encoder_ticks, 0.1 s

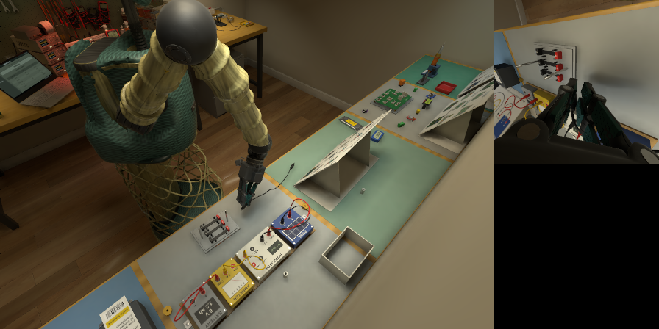R joints 143 26 6 134 104 60 -58, 461 -393 95, -24 -51 -82, 79 39 -47, 11. Torso joints 614. Base. Camera 548 -954 893, -8 68 -73, 100 8 -3
3675,2340,2116,3578,3228,2727,1384,11,614,0,0,2048

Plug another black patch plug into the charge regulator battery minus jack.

3738,2384,2042,3586,3152,2690,1415,0,614,0,0,2048
